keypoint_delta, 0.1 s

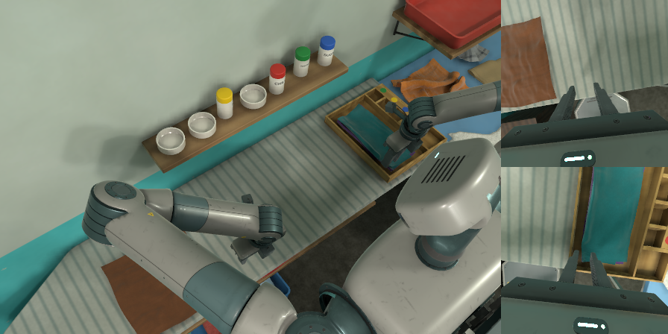R 452 1265 905, -8 99 11, 81 0 59, 28. L 22 1237 574, -11 98 17, 83 0 55, 46. Base. Camera 1312, 1 82 57, 100 -2 0

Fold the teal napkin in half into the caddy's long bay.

R499510501500500500500500500 L500500500 B500500500
